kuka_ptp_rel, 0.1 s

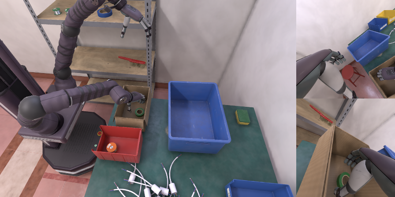R joints 4 34 36 101 -29 30 -22, 608 23 59, 4 -1 -100, 44 90 1, 80, tips 15 -5 139, 21 90 140, 4 89 140, -13 90 136, -27 93 121. L joints -17 25 27 45 -47 89 23, 615 168 467, 0 0 -100, -100 0 0, 114, tips 15 24 137, 21 -109 141, 4 -109 140, -13 -110 136, -28 -111 118. Torso joints 323. Camera 799 -603 933, -10 62 -78, 99 13 -2

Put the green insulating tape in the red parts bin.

R: PTP_REL {A1 1.86, A2 1.51, A3 2.63, A4 -1.78, A5 0.58, A6 3.06, A7 -5.00}
R: GRIP(80.1)
